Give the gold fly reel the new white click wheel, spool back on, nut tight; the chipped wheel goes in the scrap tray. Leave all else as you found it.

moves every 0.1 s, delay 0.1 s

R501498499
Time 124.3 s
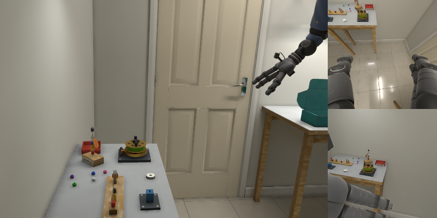C515 R621554579434575506503495600152t500408677i515590678m485590678e656398517

B503498501
B509494504
B518488507
B527481510
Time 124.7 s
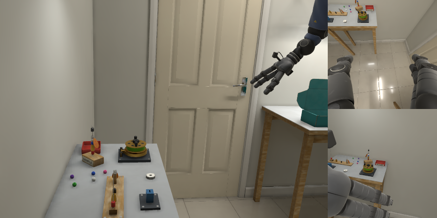C515 R615553579434575505502495600152t500408677i515590678m485590678e649398517

B535475513
B542471516
R500499499 B547468518
B551466520
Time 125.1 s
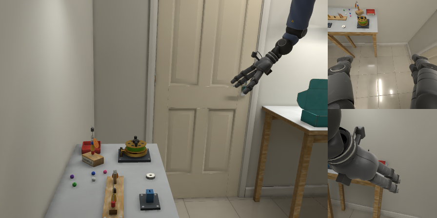C515 R586555581434575502497495600152t500408677i515590678m485590678e624399520

B554464521
B554463521
B552464520
B549466519
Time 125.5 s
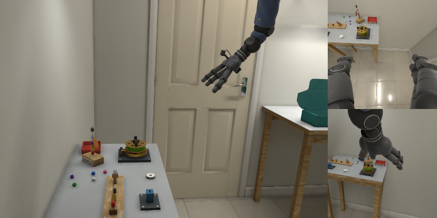C515 R548554579434575498491495599152t500408677i515590678m485590678e591398521

B546469518
B540473515
B532479512
B523484509
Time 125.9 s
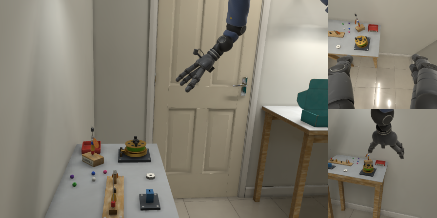C515 R520555576434575495487495599152t500408677i515590678m485590678e566398520

B514490506
hold
hold
hold
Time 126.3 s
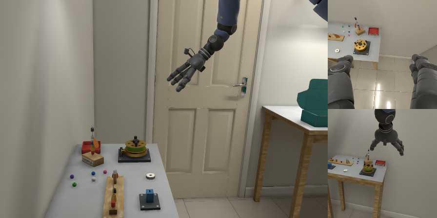C515 R515554575434575494486495599152t500408677i515590678m485590678e561398520

hold
hold
R497501496499502498500t500505500i500495500m500495500
R496500491497505496500t500512500i500488500m500488500
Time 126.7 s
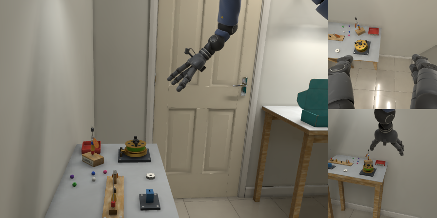C515 R515555575435576494487496599152t500409677i515589678m485589678e560398518

R493501485495508493500
R490503482494511491500t500510499i500490499m500490499
R486508481493512490500t500508499i500490499m500490499
R484511482493513490500t500507500i500489500m500489500e485507473
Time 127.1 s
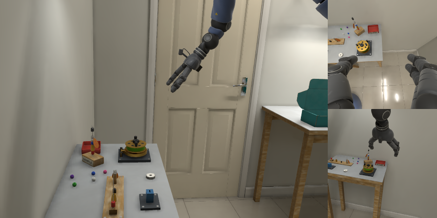C515 R510557568443582496502506600128t500423677i515574678m485574678e554398505

R482513483493514489500t500506500i500488500m500488500e485508474
R482512482493514489500t500506500i500487500m500487500
R483512481494514490500t500507500i500488500m500488500
R483512480495514490500t500508500i500488500m500488500
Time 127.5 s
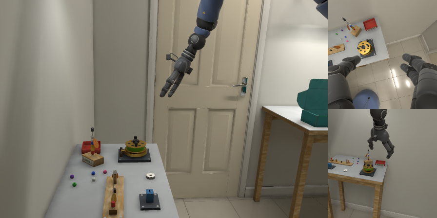C515 R501564560456590497525515596106t500431677i515559678m485559678e549400493

R482513479495515490500t500508500i500488500m500488500
R482514479495515490500t500509500i500488500m500488500e488514483
R482514479496515491500t500509500i500488500m500488500e489514486
R482514479496516491500t500510500i500488500m500488500e488515486
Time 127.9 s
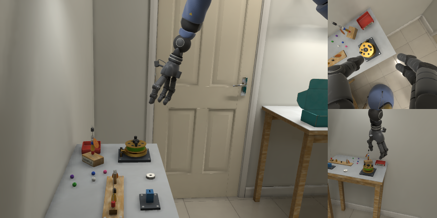C515 R493571552469595499548517586082t500441677i515546678m485546678e544405483

R483515478497516491500t500510500i500488500m500488500e487516488
R483515478497515491500t500511500i500488500m500488500
R483514478498516491500t500512500i500495500m500495500
R483514478498516492500t500512500i500495500m500495500
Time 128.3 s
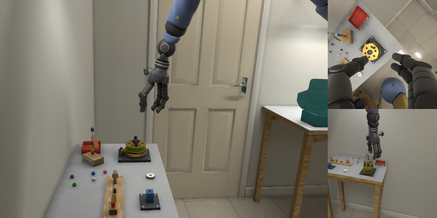C515 R485578542483599500570512571056t500454677i515533678m485533678e539410477

R483515476498516492500t500512500i500497500m500497500e483527484
R483516476498516492500t500504500i500499500m500499500e479536475
R484515477499515493500t500507498i500492498m500492498e480537475
R487512480499514494500t500504500i500499500m500499500e484532483
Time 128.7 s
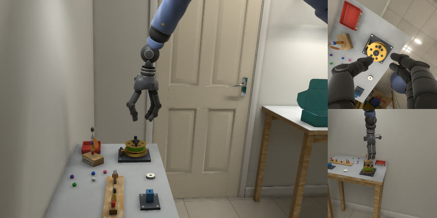C515 R477586533495600500586504552043t500464676i515530678m485530678e533422467

R492508485499510495500t500507498i500496499m500496499e488525491
R496505491499507497500t500515496i500490497m500490497e491520496
R498501496t500501500i500500501m500500501e493516497
R500499498500501500500t500497502i500504502m500504502e495513497
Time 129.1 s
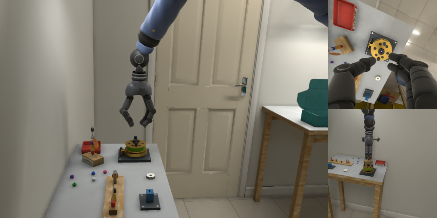C515 R474589528500600500591500541024t500476674i515522676m485522676e529428462

R501498498e496509500
hold
Ri500502500m500502500
hold
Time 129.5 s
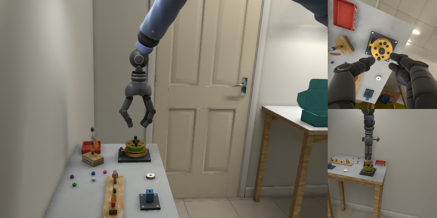C515 R474589528500600500591500541038t500469677i515529679m485529679e529429460

hold
hold
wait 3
R502496499
hold
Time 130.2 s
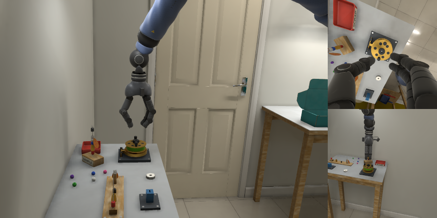C515 R474589528500600500591500541038t500469677i515530678m485530678e529429460

hold
hold
R501506500
R499515500
R498523500e487534498
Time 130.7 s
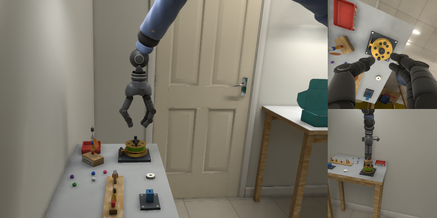C515 R474591528500600500591500541038t500469677i515530678m485530678e528432461

R498527500e486540495
R499526500
R500522500
R502516500
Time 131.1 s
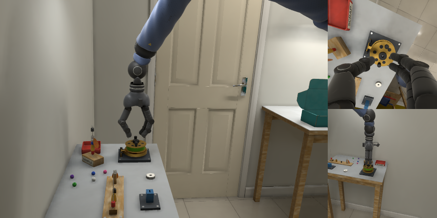C515 R472603528500600500591500541038t500469677i515530678m485530678e524444459

R502511499e493523499
R501508499e494522496
R501507499e495520497
R501505499e496516501
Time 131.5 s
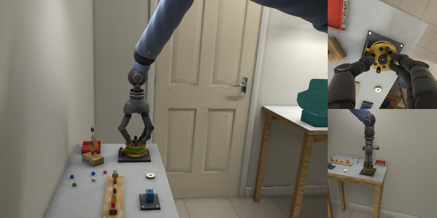C515 R472608528500600500591500541038t500469677i515530678m485530678e522450456

hold
hold
hold
hold
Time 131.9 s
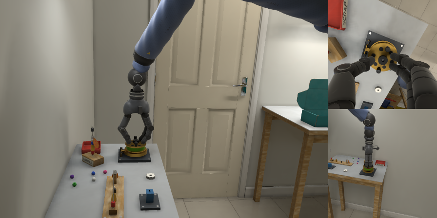C515 R472608528500600500591500541038t500469676i515530678m485530678e522451456

R502502499t500504500i500495500m500495500
R502500499
Rt500505500
Rt500505500i500496500m500495500
Ri500496500
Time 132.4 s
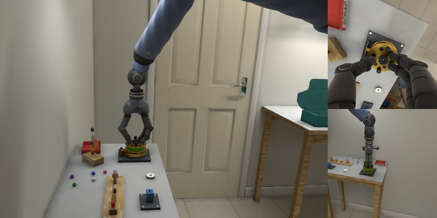C515 R472608528500600500591500541031t500473676i515526678m485526678e522451456

Rt500505500i500496500m500496500
Rt500505500i500496500m500501500
Ri500501500
Rt500505500
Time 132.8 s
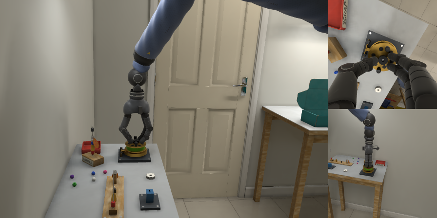C515 R472608528500600500591500541023t500478676i515523678m485524678e522451456

Rt500501500i500499500m500499500
R502500500t500511496i500490498m500490498
Rt500522490i500481494m500481494
R502500500500496500500t500530484i500476490m500476490
R503499500500492500500m500483492
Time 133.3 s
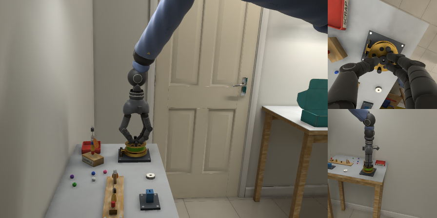C515 R472608528500600500591500542013t500482675i515520677m485516676e522451455

R503498500500487500500t500529485i500477491m500483493
R503498500500482500500
R503498501500476500500m500484494
R502498501500469500500t500528486i500476491e496519496
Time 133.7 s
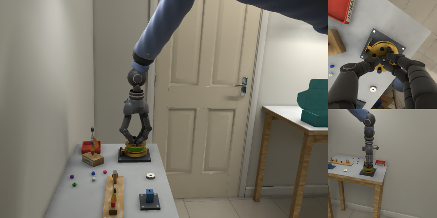C515 R472608528500600500579500561011t500483675i515520677m485514675e521455451

R501498502500459500500
R501498502500451500500e496527492
R500498502500448501500i500475490m500487494
R499498503500447501500
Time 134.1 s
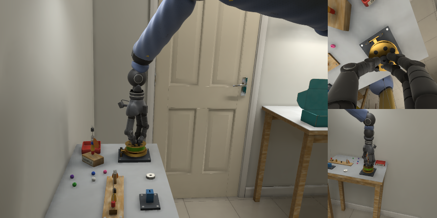C515 R473608527501600500537500593011t500484675i515520677m485513676e521461447

R498498502500446501500e497530495
R498498502500447500500
R497498502500448500500e499526495
R496498501500449501500
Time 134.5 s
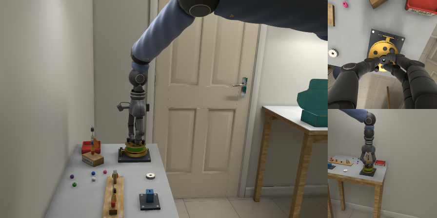C515 R474608528501600500452500588011t500483675i515519677m485513675e520475440

R496498500500449501500i500478491m500484493e499523497
R496498499500450501500
R496499498500456501500
R496498497500464501500
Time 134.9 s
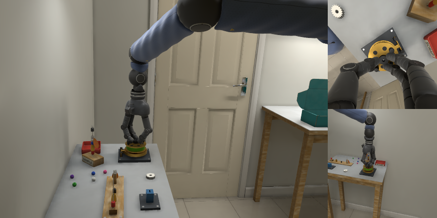C515 R474608529501600500405500533011t500482675i515519677m485512675e521484437

R496498497500477501500
hold
R497498496
hold
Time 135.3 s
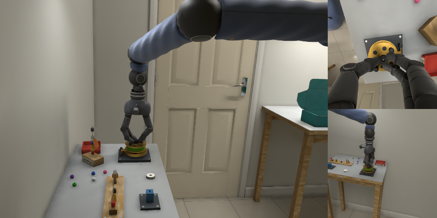C515 R474608529501600500400501506011t500482675i515518677m485512675e521487436

Rt500525487i500481492m500488494
Rt500511496i500492498m500495498
R498498496500501500500t500499500i500501500m500501500
R499497497500504500500t500499500i500502500m500502500
R500497497500508501500t500498500i500504500m500503500
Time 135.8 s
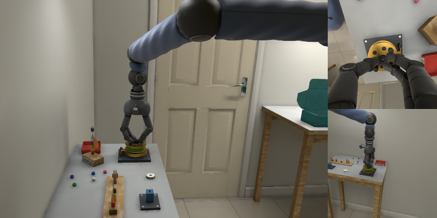C515 R473608529501600501400501509015t500478676i515519677m485514676e521487436

R501497497500515501500t500498499i500505500m500504500e498481511
R501497498500523500500t500496499i500505500m500509501
R501498499500534501500t500495500i500504501m500511502
R502500500500544500500t500496501e498485512
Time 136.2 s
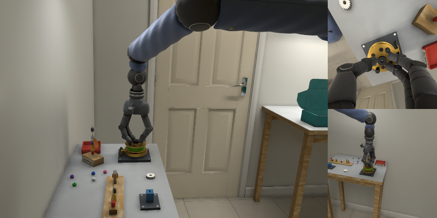C515 R473608528500600500409500542026t500474676i515524677m485522676e520479438

R501497500500550500500t500498501i500502501m500504502
R502497500500551500500m500501501e499478516
R502498499500551500500
R502498499500551500500
